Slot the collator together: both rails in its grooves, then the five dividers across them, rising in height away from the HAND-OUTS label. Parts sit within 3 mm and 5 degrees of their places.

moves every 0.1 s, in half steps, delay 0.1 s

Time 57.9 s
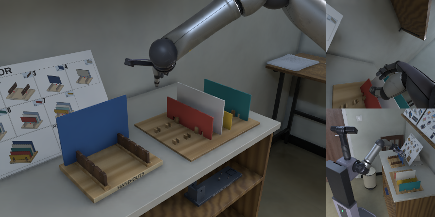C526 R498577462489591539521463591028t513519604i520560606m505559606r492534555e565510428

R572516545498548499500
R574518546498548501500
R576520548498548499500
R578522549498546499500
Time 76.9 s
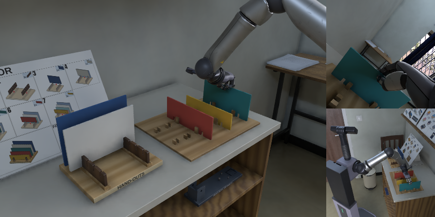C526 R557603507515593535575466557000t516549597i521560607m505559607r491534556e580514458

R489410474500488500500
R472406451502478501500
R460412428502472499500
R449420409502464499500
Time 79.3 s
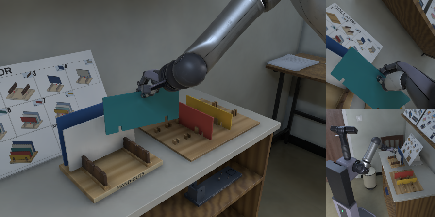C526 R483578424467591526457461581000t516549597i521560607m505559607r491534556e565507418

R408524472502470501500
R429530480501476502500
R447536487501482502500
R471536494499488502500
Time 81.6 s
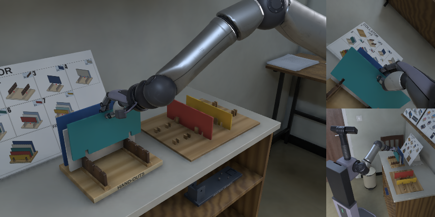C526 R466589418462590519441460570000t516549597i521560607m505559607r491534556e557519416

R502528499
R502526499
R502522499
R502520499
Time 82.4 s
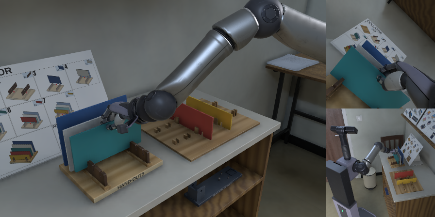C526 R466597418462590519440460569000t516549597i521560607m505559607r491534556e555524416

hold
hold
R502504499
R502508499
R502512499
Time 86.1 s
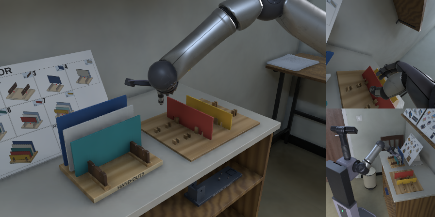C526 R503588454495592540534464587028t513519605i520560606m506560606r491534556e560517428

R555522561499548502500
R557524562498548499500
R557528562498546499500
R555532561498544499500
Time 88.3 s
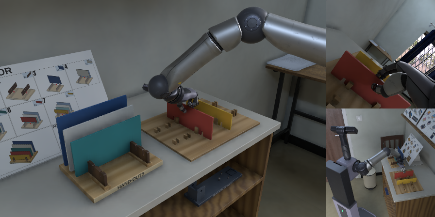C526 R520609475515593535575467557009t513529603i519550605m506551604r492534555e557533439

R496504493t499496502i501503501m500502501r500500501
Rt499497501
Ri500502501
hold
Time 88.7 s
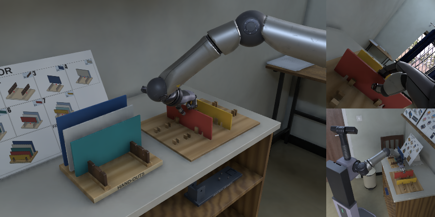C526 R520610475515593535575467557014t513526604i520553605m506553605r492534555e556534438

hold
Rt503517496i500499500
Rt503520495
Rt503518495
hold
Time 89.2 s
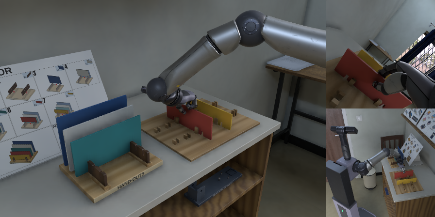C526 R520610474515593535575467557004t514537602i520553606m506553605r492534555e556534438

Rt501512495
Rt502515492
Rt502518489
Rt502518488
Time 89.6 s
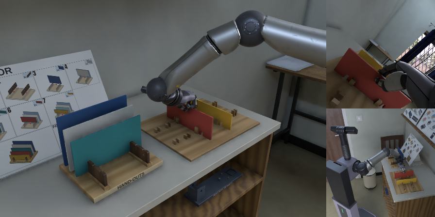C526 R520610475515593535575467557000t515544600i521557607m506556606r492534555e556534438

Rt502517488
Rt502514490
hold
hold
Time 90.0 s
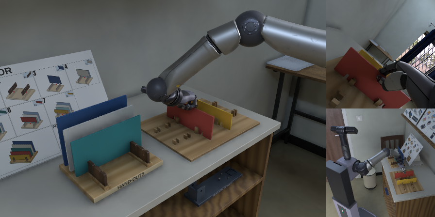C526 R520610475515593535575467557000t516549597i521560607m506559607r492534555e556534438

R501474498
R501448496
R502420492500494500500
R507406483500486500500
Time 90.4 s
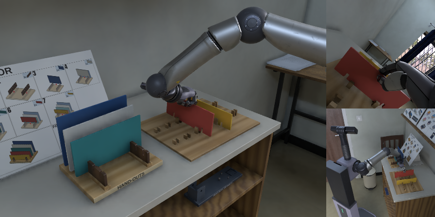C526 R519604474514593535575467557000t516550597i521560607m506559607r492534555e558530439

R507394469502474501500
R507392452502464499500
R505396437502456499500
R502406426502454499500
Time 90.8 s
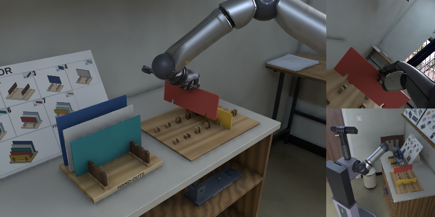C526 R520586468508592538563466570000t516550597i521560607m506559607r492534555e565514437

R498420418502452499500
R491434414502452499500
R484450410502452499500
R478462409502454499500
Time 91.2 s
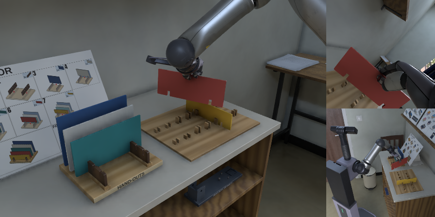C526 R519576456499592540544465583000t516550597i521560607m506559607r492534555e571505433

R470474408502454499500e511474453
R465484411502452499500
R458494413502452499500
R453502416502452501500
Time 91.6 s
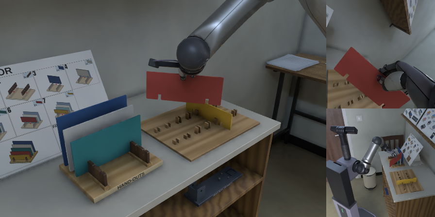C526 R514572441489591539519463591000t516550597i521560607m506559607r492534555e573500426

R448508421502452501500
R443514424502452501500
R437518430502452499500
R431522435502452499500
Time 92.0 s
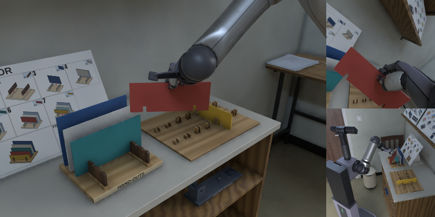C526 R503574427477591535490462592000t516550597i521560607m506559607r492534555e571501419

R425526443502452501500
R419530450502452501500
R412536458502454501500
R408540464502454501500
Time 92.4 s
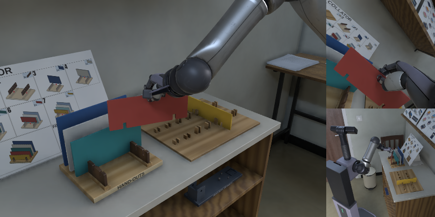C526 R489579417469591529465461585000t516550597i521560607m506559607r492534555e566506415

R412544473502458501500
R421546480502462501500
R437546486502468501500
R453546491502476501500
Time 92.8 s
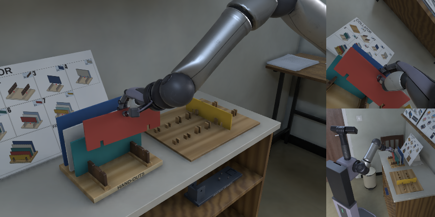C526 R475587413464590522447460575000t516550597i521560607m506559607r492534555e560515415

R472540496501484502500
R488532499499492502500
R498520499
hold
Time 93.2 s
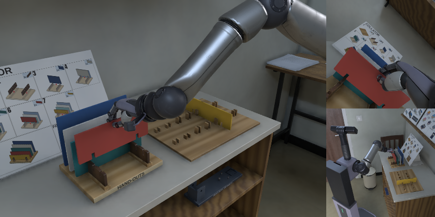C526 R471592412462590520442460571000t516550597i521560607m506559607r492534555e557519414

hold
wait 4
R502504499500498500500
R502512499
R502522499
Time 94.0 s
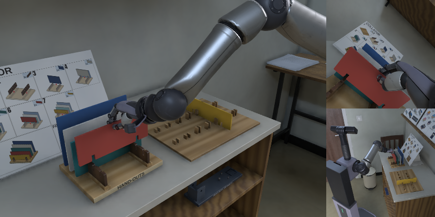C526 R471594412462590519441460570000t516550597i521560607m506559607r492534555e557520414

R502526499
R502528499
R502526499
R502522499
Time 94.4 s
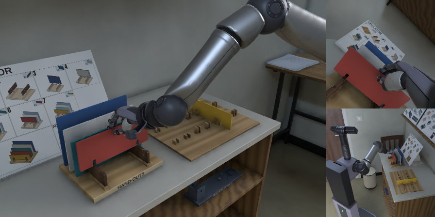C526 R471599412462590519441460570000t516550597i521560607m506559607r492534555e556523414

R502520499
R502518499
R502512499
R502506499
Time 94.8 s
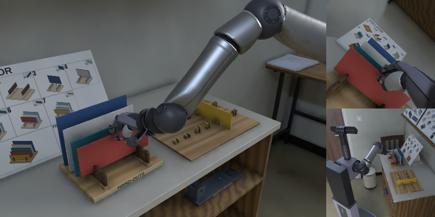C526 R471602412462590519441460570000t516550597i521560607m506559607r492534555e555525413

hold
hold
hold
R501504498
R501510498
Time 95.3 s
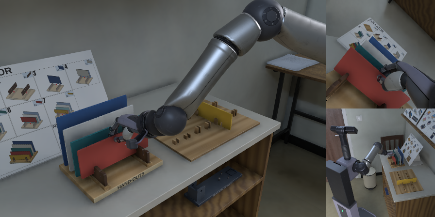C526 R471603412462590519441460570000t516550597i521560607m506559607r492534555e554525413

R502514499
R502512499
R502508499
R502506499
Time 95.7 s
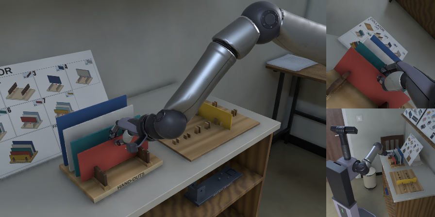C526 R471605412462590519441460570000t516550597i521560607m506559607r492534555e554526413

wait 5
R501500498
hold
hold
R502500499
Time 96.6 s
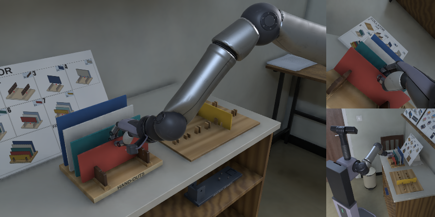C526 R471606412461590519441460570000t516550597i521560607m506559607r492534555e554527413

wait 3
R501500498t499498501i500496499m500497499
R501498496t500499500i500499500m500499500
Rt500499500i500502500m500502500
R501492496t500499500i500504500m500503500
R501474498t500497500i500504499m500504499
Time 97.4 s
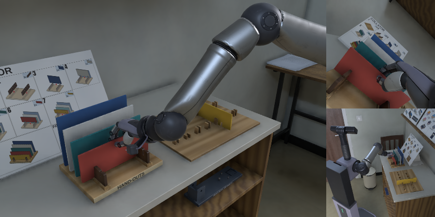C526 R471606412461590519441460570000t515548597i521561607m506560607r492534555e554527413

R504450501t499484504i499505499m500506499
R522434510500510500500t498479506i499500499m500503499
R542430520499520502500t498479506i499497499m499498499
R566442539499532502500t498485504i499495500m499494499
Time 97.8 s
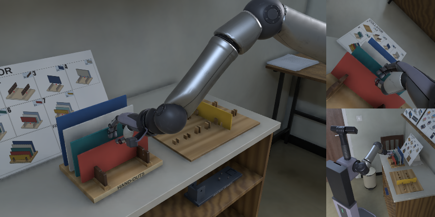C526 R473599413462590520443460572020t514533602i520565606m506566606r492534555e557520414

R580456554499540502500t499490502i500496500
R585474568498546499500
R583486575498548499500
R576496578498548499500t500498500
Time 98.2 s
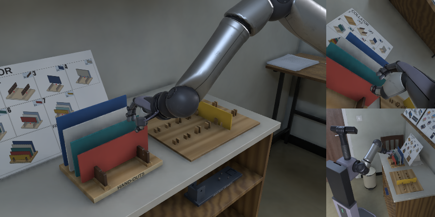C526 R484592421465590526458460581027t513521604i520561606m505560605r492534555e560514417

R571504578498548499500
R568506577498548499500
R566510577498548499500
R561510578498548499500e506500524
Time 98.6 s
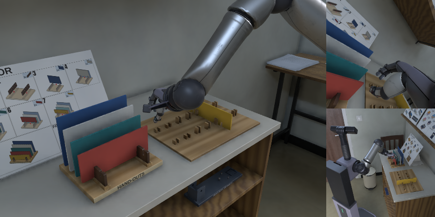C526 R497592436475591534485462591028t512519604i520560606m505560605r492534555e563511424

R560510575500546500500e503504526
R558512575500546500500e504506528
R558512575499546502500
R558514575498548501500
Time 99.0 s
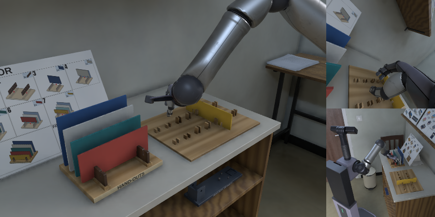C526 R507595449484591539510463592028t512519604i520560606m505560605r492534555e563512428

R557512576498548501500
R559514577498548499500
R561514578498546499500
R563514578498546499500
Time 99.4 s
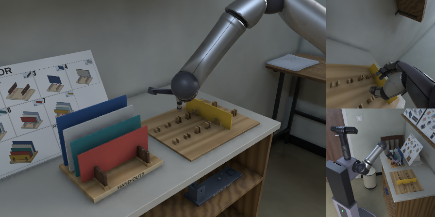C526 R517597463495591540535464587028t512519604i520560606m505560605r492534555e564514436

R563514580498546501500
R566514583498546499500
R566516583500544500500
R566516577500540500500
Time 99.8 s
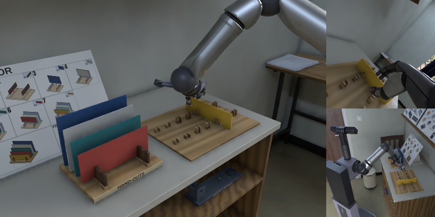C526 R528600477505592539557465575028t512519604i520560606m505560605r492534555e567517444

R560518569499536502500
R551520556498530501500
R541524545500524500500
R529524531500516500500
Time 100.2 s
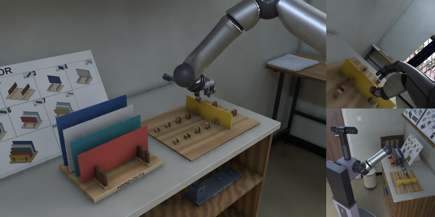C526 R537603488512593536571467562028t512519604i520560606m505560605r492534555e569520451

R518524518500512500500
R508516508
hold
hold
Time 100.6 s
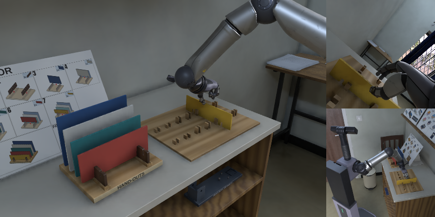C526 R540607492515593535575466557028t512519604i520560606m505560605r492534555e569523453

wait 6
R501496496
hold
hold
hold
R501512498t500504500i500494500m500496500
R500528500t500505500m500495500
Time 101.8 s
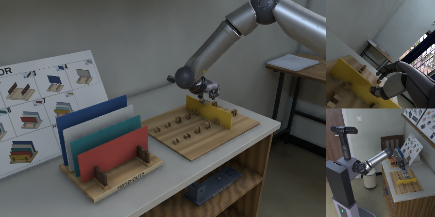C526 R540607492515593535575466557028t512519604i520560606m505560605r492534555e569523453

R498538499i500494500m500495500
R499536498t500502500i500498500m500498500
R494528492t501507499i499495499m500496499r500500499
R491520487t500502500i500499500m500498500r500500501
